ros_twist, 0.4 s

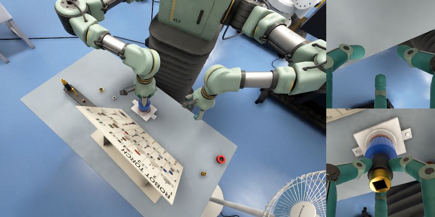R 444 -38 130, 1 0 -100, -91 -42 -1, 26, tips 0 -21 145, 18 10 145, -19 11 146. L 392 198 130, -1 0 -100, -19 -98 0, 50, tips 0 33 147, 29 -17 146, -28 -17 147. Base. Camera 746 104 744, -43 -6 -90, -39 91 12

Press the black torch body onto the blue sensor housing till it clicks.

right_twist: {linear: {x: 0.001, y: 0.000, z: 0.016}, angular: {x: 0.00, y: 0.00, z: 0.00}}
right_gripper: {position: 0.012}
right_thumb: {thumb_x: 0.000, thumb_y: 0.000, thumb_z: 0.000}
right_index: {index_x: 0.000, index_y: 0.000, index_z: 0.000}
right_middle: {middle_x: 0.000, middle_y: 0.000, middle_z: 0.000}
left_twist: {linear: {x: 0.000, y: 0.000, z: 0.000}, angular: {x: 0.00, y: 0.00, z: 0.00}}
left_gripper: {position: 0.051}
left_thumb: {thumb_x: 0.000, thumb_y: 0.000, thumb_z: 0.000}
left_index: {index_x: 0.000, index_y: 0.000, index_z: 0.000}
left_middle: {middle_x: 0.000, middle_y: 0.000, middle_z: 0.000}
cmd_vel: {linear: {x: 0.000, y: 0.000}, angular: {z: 0.000}}
